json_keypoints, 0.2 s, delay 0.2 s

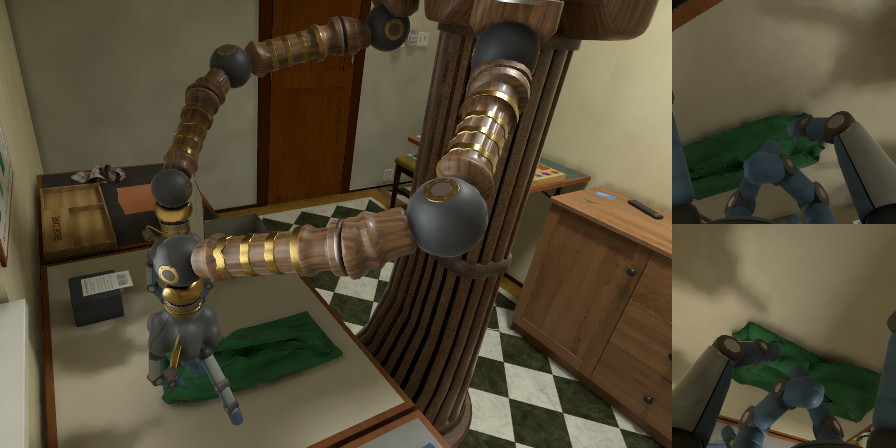R 706 75 881, -1 11 -99, -98 22 3, 22, tips 0 -19 177, 146 0 157, 0 23 179, 26 0 113. L 723 299 880, 2 -11 -99, 88 48 -3, 21, tips 0 19 177, 146 0 157, 0 -22 179, 26 0 113. Base. Camera 759 968 1568, -38 -80 -47, -92 38 9
{"right": {"points": [706.7, 62.2, 1000.3, 726.2, 70.3, 880.4, 685.4, 79.4, 881.6], "thumb": [0.0, -18.9, 176.6], "index": [146.3, 0.0, 157.3], "middle": [-0.1, 22.6, 179.0], "ring": [25.8, 0.0, 113.4]}, "left": {"points": [721.1, 311.8, 999.5, 741.6, 308.7, 879.5, 705.3, 289.0, 880.9], "thumb": [0.0, 19.1, 176.9], "index": [145.5, 0.0, 157.4], "middle": [-0.1, -21.8, 178.6], "ring": [25.8, 0.0, 113.5]}, "base": [0.0, 0.0, 0.000]}

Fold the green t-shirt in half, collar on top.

{"right": {"points": [732.7, 72.7, 980.5, 752.8, 87.7, 861.3, 710.5, 88.0, 861.7], "thumb": [0.0, -18.7, 176.5], "index": [145.5, 0.0, 157.9], "middle": [-0.1, 23.1, 179.4], "ring": [25.4, 0.0, 112.8]}, "left": {"points": [726.8, 303.2, 980.3, 749.4, 293.4, 861.0, 709.5, 281.9, 861.7], "thumb": [0.0, 19.1, 176.2], "index": [145.4, 0.0, 157.5], "middle": [-0.1, -22.0, 178.6], "ring": [25.5, 0.0, 112.9]}, "base": [-0.1, -0.1, 0.000]}
